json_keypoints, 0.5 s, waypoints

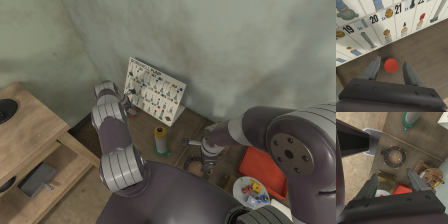R 249 -22 293, 0 0 -100, 92 38 0, 78. L 466 499 62, 24 -24 -94, -71 -71 0, 62. Base. Head 24 56. Camera 7 32 936, 51 23 -83, 41 -91 0
{"right": {"points": [248.5, -22.2, 413.5, 203.5, -41.0, 293.4, 294.1, -3.7, 293.5]}, "left": {"points": [436.8, 527.7, 174.3, 437.1, 469.8, 61.5, 494.9, 527.5, 61.6]}, "base": [0.0, 0.0, 0.000], "head": [0.419, 0.977]}

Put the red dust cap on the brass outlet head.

{"right": {"points": [248.4, -22.1, 413.4, 203.4, -40.9, 293.4, 294.0, -3.6, 293.5]}, "left": {"points": [436.0, 528.0, 145.4, 436.3, 470.0, 32.7, 494.1, 527.7, 32.7]}, "base": [0.1, 0.1, 0.000]}
